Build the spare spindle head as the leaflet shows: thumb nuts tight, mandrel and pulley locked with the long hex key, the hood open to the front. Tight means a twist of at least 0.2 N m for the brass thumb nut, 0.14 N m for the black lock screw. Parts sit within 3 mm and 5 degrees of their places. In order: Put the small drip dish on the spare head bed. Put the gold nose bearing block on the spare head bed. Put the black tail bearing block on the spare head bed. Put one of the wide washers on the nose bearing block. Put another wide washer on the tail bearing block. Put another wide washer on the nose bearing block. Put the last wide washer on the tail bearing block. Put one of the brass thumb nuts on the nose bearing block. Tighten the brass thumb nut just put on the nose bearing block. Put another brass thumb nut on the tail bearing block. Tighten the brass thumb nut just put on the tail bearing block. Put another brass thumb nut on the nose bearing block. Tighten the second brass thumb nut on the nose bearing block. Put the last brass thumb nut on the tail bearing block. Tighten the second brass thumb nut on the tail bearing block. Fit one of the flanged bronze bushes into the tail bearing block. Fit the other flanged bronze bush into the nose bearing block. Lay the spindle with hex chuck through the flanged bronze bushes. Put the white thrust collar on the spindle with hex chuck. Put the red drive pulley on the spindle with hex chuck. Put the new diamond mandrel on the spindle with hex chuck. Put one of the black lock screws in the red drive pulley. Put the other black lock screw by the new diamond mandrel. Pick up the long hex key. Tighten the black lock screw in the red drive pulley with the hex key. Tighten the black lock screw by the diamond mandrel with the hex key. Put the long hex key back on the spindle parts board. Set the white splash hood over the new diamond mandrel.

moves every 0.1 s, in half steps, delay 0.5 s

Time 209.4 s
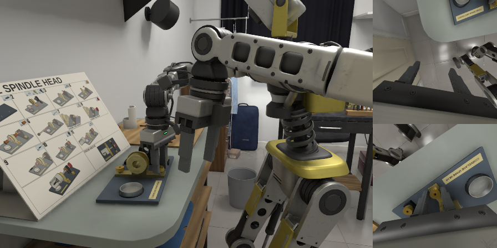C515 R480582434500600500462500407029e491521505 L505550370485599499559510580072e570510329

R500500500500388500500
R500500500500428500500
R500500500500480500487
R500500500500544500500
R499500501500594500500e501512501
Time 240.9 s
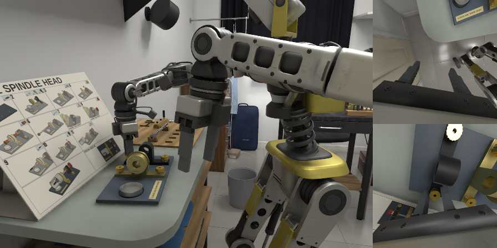C515 R452582459500600500539500408029e491521520 L505550370485599499559510580072e570511329

R500500500500618500500
R500500500500620500500
R500500500500620500500
R500500500500620500500e503514500
R501500501500620500500
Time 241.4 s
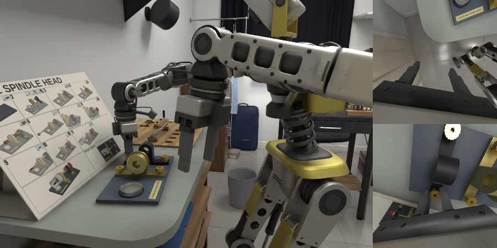C515 R452582459500600500526500404024e491521520 L505550370485599499559510580072e570511329

R501500501500620500500
R501500501500620500500
R501500501500620500500
R501500501500620500500
R503500503500620500500
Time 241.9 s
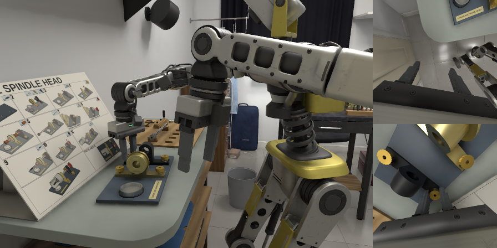C515 R452582459500600500426500432024e491523520 L505550370485599499559510580072e570511329

R503500503500618500500
R503500503500618500500
R504498501501620499500
R504498501501620499500
R504498501500620500500
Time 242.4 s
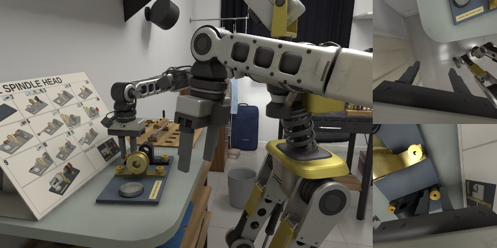C515 R452582459500600500406500535024e491525520 L505550370485599499559510580072e570511329

R504498501500620500500
R504498501501620499500
R506498500501618499500
R504498499499618499500
R504498499499620499500
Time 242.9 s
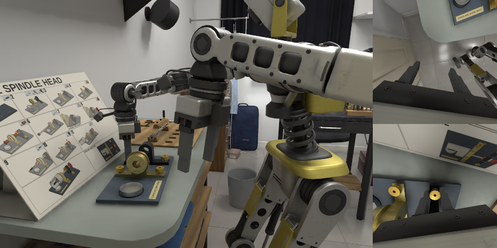C515 R451583459500600500488500599024e492527519 L505550370485599499559510580072e570511329

R504498499500620500500
R504498499500620500500e506520494
R503498497500610500500
R501498499500570500500
R501498499
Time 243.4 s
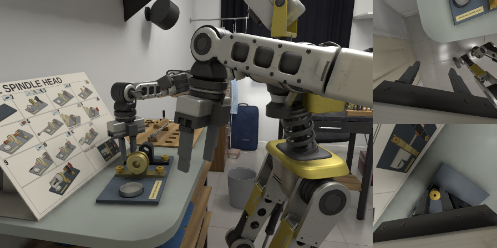C515 R452583460500600500583500556024e493530519 L505550370485599499559510580072e570511329

R501498499500504500500
hold
R501498499500492500510
R501498499500452500505
R501498499500408500500
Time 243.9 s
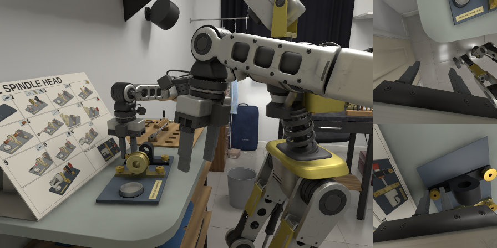C515 R452583460500600500597500474024e494534518 L505550370485599499559510580072e570511329

R499500501500386500500
R500502500499380499500
R500500500500380500500
R500498500500380500500
R500500500500380500500
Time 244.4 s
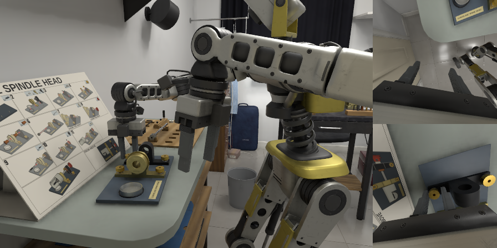C515 R452582459500600500599500487030e493534518 L505550370485599499559510580072e570511329

R499500501500380500500
R500500500500382500500
R500500500500382500500
R500500500500380500500
R500500500500380500500
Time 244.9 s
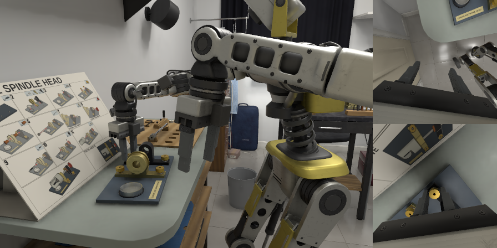C515 R452582459500600500549500587029e492530519 L505550370485599499559510580072e570511329

R500500500500380500500
R500500500500380500500
R500500500500380500500
R500500500500382500500
R500500500500382500500
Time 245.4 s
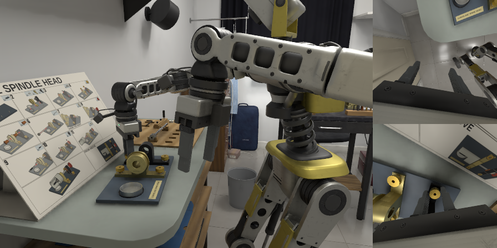C515 R452582459500600500445500583029e492527520 L505550370485599499559510580072e570511329

R500500500501380499500
R500500500501380499500
R500498500499380499500
R500500500499380499500
R500500500500380500500
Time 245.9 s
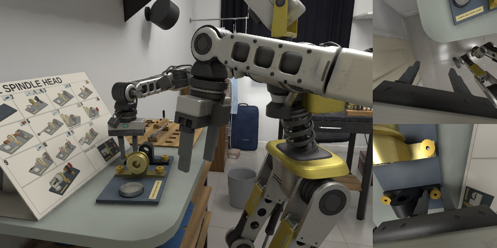C515 R452582459499600500401499489029e491524520 L505550370485599499559510580072e570511329

R501500499500382500500
R500500500500382500500
R499500501500380500500
R500500500500388500500
R500500500500430500500
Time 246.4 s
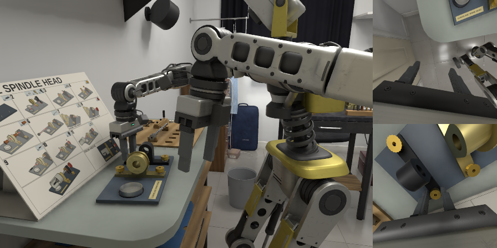C515 R452582460500600500464500407029e491522520 L505550370485599498559510580072e570511329

R500500500500482500487
R500500500500544500500
R501500499500592500500
R500500500500614500500
R500500500500620500500
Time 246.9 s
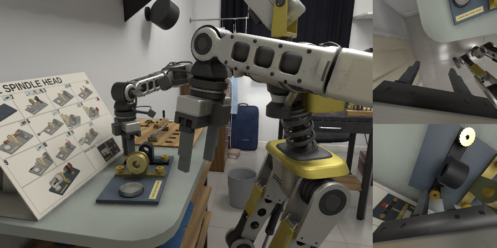C515 R452582459500600500562500421029e491521520 L505550370485599499559510580072e570511329

R500500500500620500490
R500500500500620500500
R500500500500620500500e503514500
R501500501500620500500
R501500501500620500500
